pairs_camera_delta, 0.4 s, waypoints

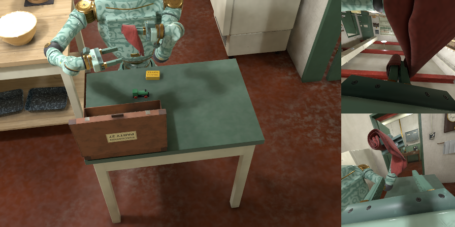R -245 -270 1729, 94 -27 20, 34 72 -61, 75. L -186 -374 1690, -99 1 -17, 14 64 -76, 4. Base. Camera 1542, -2 -64 -77

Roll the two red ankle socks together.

R: position x=+10 y=+4 z=-1 rotation rx=-0.1 ry=-1.6 rz=-2.0 | L: rotation rx=-0.1 ry=+0.0 rz=+0.0 grip=-4 | base forward=+0 left=+0 turn_left=+0.0
